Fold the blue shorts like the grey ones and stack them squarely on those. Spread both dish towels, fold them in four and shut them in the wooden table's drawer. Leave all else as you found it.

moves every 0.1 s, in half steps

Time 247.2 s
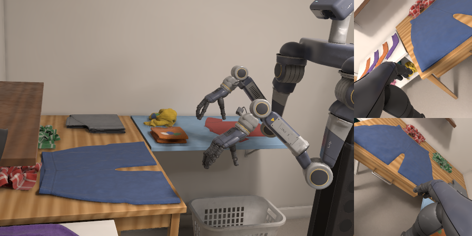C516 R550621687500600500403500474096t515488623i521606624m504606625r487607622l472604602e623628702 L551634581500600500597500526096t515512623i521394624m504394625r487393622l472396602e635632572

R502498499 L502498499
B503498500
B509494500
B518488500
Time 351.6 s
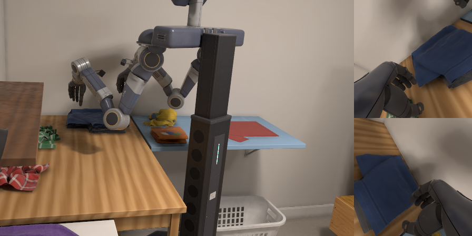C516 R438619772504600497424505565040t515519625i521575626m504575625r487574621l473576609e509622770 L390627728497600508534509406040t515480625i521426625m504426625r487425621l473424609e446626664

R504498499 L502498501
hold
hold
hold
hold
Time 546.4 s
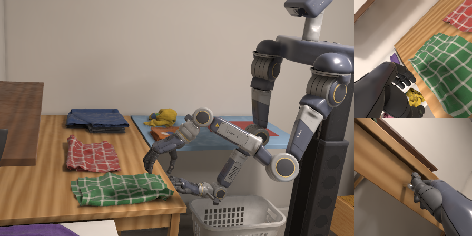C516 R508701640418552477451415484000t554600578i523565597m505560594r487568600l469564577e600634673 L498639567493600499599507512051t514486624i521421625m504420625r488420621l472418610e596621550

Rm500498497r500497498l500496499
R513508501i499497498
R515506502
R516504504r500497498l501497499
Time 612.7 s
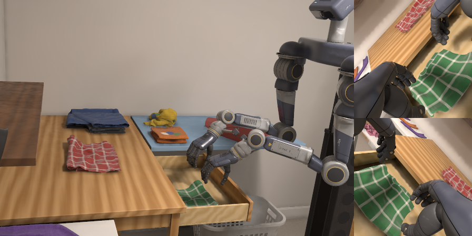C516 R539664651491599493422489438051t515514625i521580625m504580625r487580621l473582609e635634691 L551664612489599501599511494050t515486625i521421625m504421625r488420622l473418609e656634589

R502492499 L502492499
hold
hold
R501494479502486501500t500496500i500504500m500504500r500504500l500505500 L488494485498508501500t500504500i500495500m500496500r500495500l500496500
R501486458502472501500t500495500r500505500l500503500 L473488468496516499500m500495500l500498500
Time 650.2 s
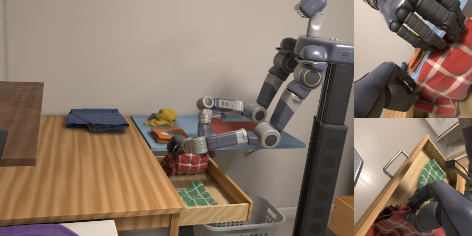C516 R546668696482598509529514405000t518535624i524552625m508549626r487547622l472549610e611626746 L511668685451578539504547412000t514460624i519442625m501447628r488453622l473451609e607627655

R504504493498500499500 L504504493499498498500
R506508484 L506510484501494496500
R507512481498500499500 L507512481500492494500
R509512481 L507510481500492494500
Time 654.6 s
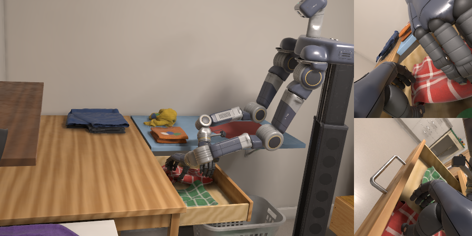C516 R550685679491599492529495404050t515514624i521579625m504579625r487580622l472582609e610625742 L516685668470593522540533415050t515485624i521421625m504420625r488420622l472418609e610628652

R502484499 L502484499494500500500
R504484499502500499500 L504484499493502498500
R504480499502500499500 L502478501493502498500
R502476499502500501500 L501474502492500500500
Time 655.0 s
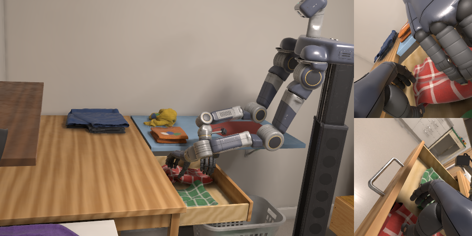C516 R550681678491599494529497404050t515514624i521579625m504579625r487580622l472582609e610625742 L516681668471594517540528413050t515485624i521421625m504420625r488420622l472418609e611628653

R502474499502500501500 L502474501492500500500
R504476499502500501500 L502474499493500498500
R504474499502500501500 L502474499493498498500
R502474499504500501500 L502474501493498498500
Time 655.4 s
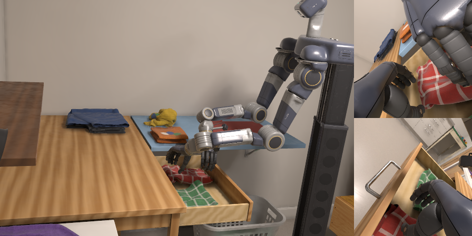C516 R550676678490599496529499404050t515514624i521579625m504579625r487580622l472582609e611625742 L515676667472595512541523412050t515485624i521421625m504420625r488420622l472418609e612629653

R500470500 L502470501493500498500
R500464500 L501464502496498499500
R500460500 L499460502
R501460502 L499460502498498499500
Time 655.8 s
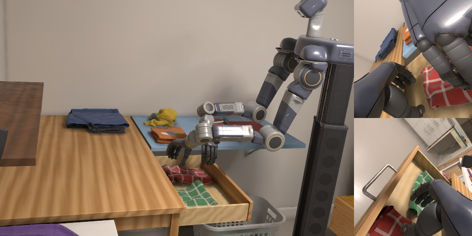C516 R550668678490599497529500404050t515514624i521579625m504579625r487580622l472582609e610624741 L515668667473596508542520411050t515485624i521421625m504420625r488420622l472418609e612629653

R498462501 L498460501498496499500e490496509
R498464501 L500464500498496499500
R501478502 L502478501
R502492501 L501492502
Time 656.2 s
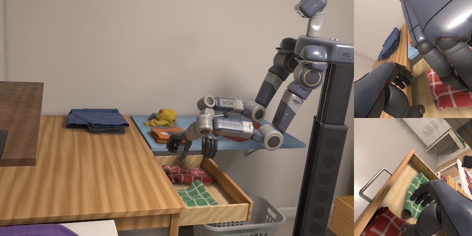C516 R549662678490599497529500404050t515514624i521579625m504579625r487580622l472582609e608623741 L515662667474596506544518412050t515485624i521421625m504420625r488420622l472418609e611628655

hold
hold
B499500500
B490500500
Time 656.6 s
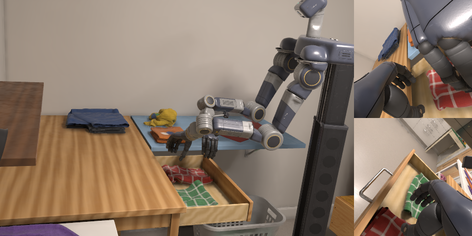C516 R550662678490599497529500404050t515514624i521579625m504579625r487580622l472582609e609623741 L515662667474596506544517412050t515485624i521421625m504420625r488420622l472418609e611628654

B475500500
B461500500
L515490500 B456500499
B460500499
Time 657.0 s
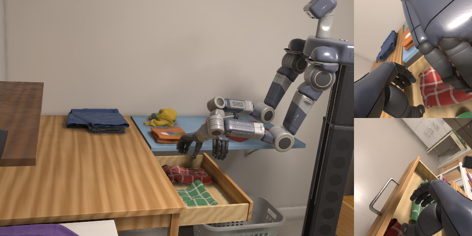C516 R565661677490599497529500404050t515514624i521579625m504579625r487580622l472582609e624624740 L530661667474596506544518412050t515485624i521421625m504420625r488420622l472418609e626629654

B474500500
B491500500
hold
hold
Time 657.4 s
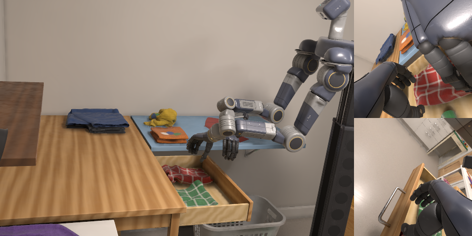C516 R572661677490599497529500404050t515514624i521579625m504579625r487580622l472582609e630623740 L537661667474596506544518412050t515485624i521421625m504420625r488420622l472418609e632628654

hold
hold
hold
hold
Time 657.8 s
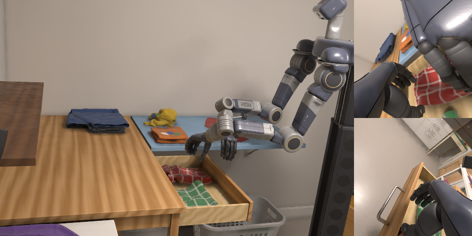C516 R571661677490599497529500404050t515514624i521579625m504579625r487580622l472582609e630624740 L536661667474596506544518412050t515485624i521421625m504420625r488420622l472418609e632628654

hold
hold
hold
R498482523498512499500t500495500i500505500m500505500r500505500l501504500 L518496497501490498500t500495500i500504500m500505500r500505500l500505500
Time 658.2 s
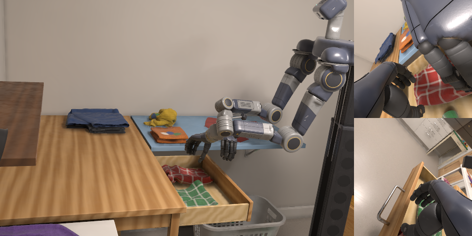C516 R571662677490599497529500404050t515514624i521579625m504579625r487580622l472582609e630623740 L536662667474596506544517412050t515485624i521421625m504420625r488420622l472418609e632628654

R494466547498524499500 L533494493501480496500
R492462556498526499500l500504500 L535496493501478496500t500495500i500504500m500505500r500505500l500505500
R490464555495526497500 L533496491503478495500t500496500i500504500m500505500r500505500l500505500
R487464553495528497500 L533498491503478495500t500496500i500504500m500505500r500505500l500505500
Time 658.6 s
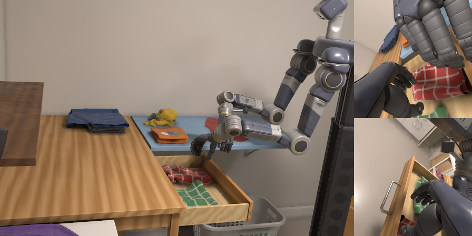C516 R569654688491599496510497401060t515509624i521584625m504584625r487585622l472587609e634626744 L543661665477597504558517420039t515480624i521426625m504426625r488426622l472425609e640631654

R487464553497528497500 L532498489501476496500t500496500i500504500m500505500r500505500l500505500
R489464553497526497500 L532496489500476494500t500496500i500503500m500505500r500505500l500505500
R491464552497526497500 L533496491503478495500t500496500i500504500m500505500r500505500l500505500
R490464555497526497500 L533496491503478495500t500496500m500505500r500505500l500505500
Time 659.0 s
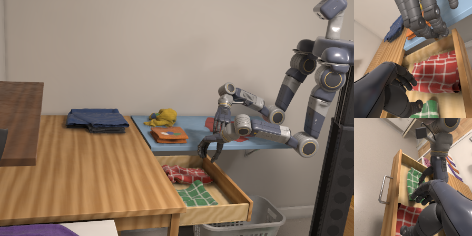C516 R566646700492600495489494401060t515509624i521584625m504584625r487585622l472587609e636628747 L550660662480598501572516432028t515475624i521430625m504433625r488433622l472431609e650633654

R487464553497526497500 L533498493502478493500t500496500i500503500m500505500r500505500l501505500
R489466553496528499500 L534502497503480495500t499495500i500503500m500505500r500505500l501506500
R491468552496530501500 L537508500503480497500t499495500i500503500m500505500r500505500l500505500
R491470552496532501500 L538508502503480497500t500495500i500503500m500505500r500505500l500505500
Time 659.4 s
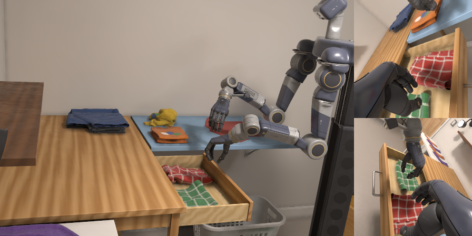C516 R563640710492599493470491405060t515509624i521584625m504584625r487585622l472587609e637629749 L556661661483599500582514444019t515471625i521434625m504438625r488438622l473437609e660634653

R491470550494532500500 L538508502503482497500t500495500i500503500m500505500r500505500l500505500
R491470550494530500500 L538508502504482499500t500495500i500503501m500505500r500505500l500505500
R491470550496530501500 L538510502504480499500t500495500i500504501m500505500r500505500l500505500
R491470552496532501500 L538508502503480497500t500495500i500505500m500505500r500505500l500504500
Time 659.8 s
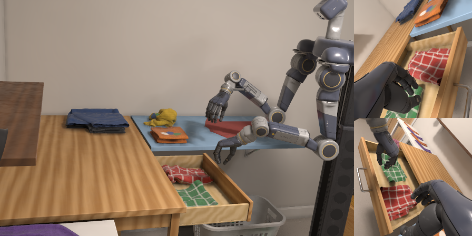C516 R561633721490599491449488415060t515509624i521584625m504584625r487585622l472587609e639629751 L565663661485599501589514457009t515465625i521437626m504445625r488445622l472443609e671634650

R491468552496532501500 L538508502503480497500t500495500i500507500m500504500
R491468550496530501500 L536508503503480497500t500495500i500507500
R491470550494530502500 L536510503503482497500t500496500i500506500l500501500
R489470553494532502500 L538510502503482497500t500496499i500503499m500501500
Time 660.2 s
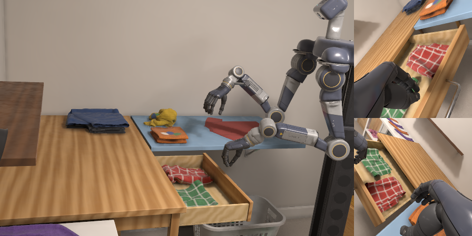C516 R558625734487599490428484433060t515509624i521584625m504584625r487585622l472587609e638629752 L574665662487599502596513473000t515458625i521446626m504449626r488449622l472447609e681631648

R490472548496530501500 L538510502503480497500t501486495i500508497m500504498
R495482528498518501500 L538516504501478498500t503475488i499513494m500507496
R500494508 L538522509499476498500t502483493i499510496m500505497
L538526510500476500500t501493498i499505498m500502499
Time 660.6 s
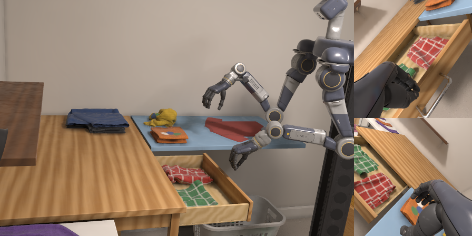C516 R556622741485598490419482444060t515509624i521584625m504584625r487585622l472587609e637629752 L582669663489599501599511490000t515454623i521447626m504450625r488449622l472447609e690628646

L538526510502476499500t501500500i500502499m501500500
L540526510501476498500
L536526511499478498500
L525530508500482500500t500498499
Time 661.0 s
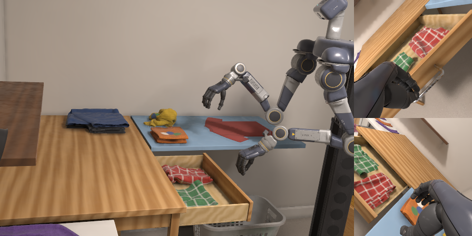C516 R556622740485598490419482444060t515509624i521584625m504584625r487585622l472587609e637629752 L590675665490599499599510508000t515456624i521446625m504450625r488449622l472447609e697625647

L514536505500488500500
L509538502500490500500
L506538500500492500500
L504532501500496500500
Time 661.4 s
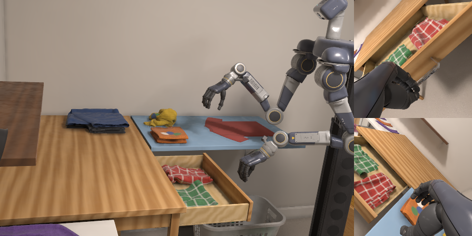C516 R556622740485598490419482444060t515509624i521584625m504584625r487585622l472587609e637629752 L592683666490599498598511516000t515456624i521446625m504450625r488449622l472447609e698624649

L502526499
L500524500
L499524498
L500524500
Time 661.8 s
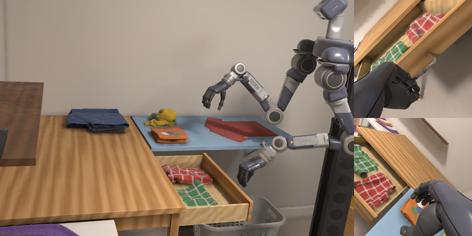C516 R556622740485598490419482444060t515509624i521584625m504584625r487585622l472587609e637629752 L592689666490599498598511516000t515456624i521446625m504450625r488449622l472447609e697625650

L500522500
L500514500
Lt500497499
hold
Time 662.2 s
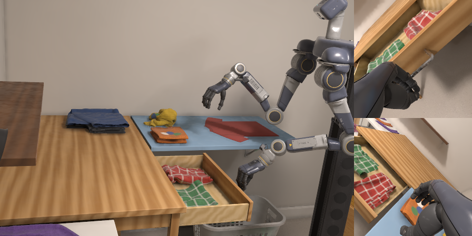C516 R556622740485598490419482444060t515509624i521584625m504584625r487585622l472587609e637629752 L592693666490599498598511516000t515456624i521446625m504450625r488449622l472447609e696625650

L502498499
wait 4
L501500498
hold
hold
hold
L495498497
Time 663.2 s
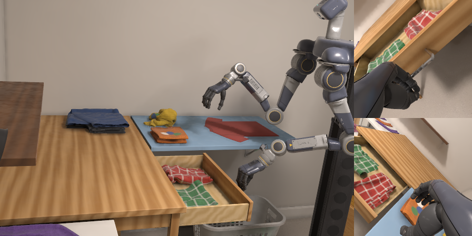C516 R556622740485598490419482444060t515509624i521584625m504584625r487585622l472587609e637629752 L592693666490599498598510516000t515456624i521446625m504450625r488449622l472447609e696625650

L486498495
L484498496
L482500495
L471500491t500496499
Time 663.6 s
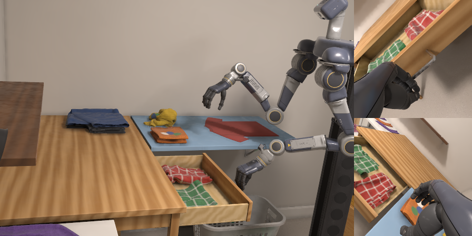C516 R557622741485598490419482444060t515509624i521584625m504584625r487585622l472587609e637629752 L589693665490599498598510517000t515457624i521446625m505453624r488450621l472447609e694626650

L464500489m499498501
L461500488t500496499
L461500488
L457500485
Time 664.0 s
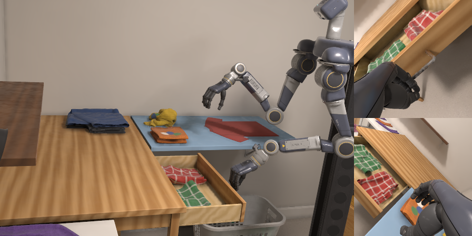C516 R557622741485598490419482444060t515509624i521584625m504584625r487585622l472587609e637629752 L582693663490599498598511516000t515457624i521446625m504453624r488451621l472447609e688629650

L452500482m500497501
L447498481
L445498482500498500500
L445498482t500497498
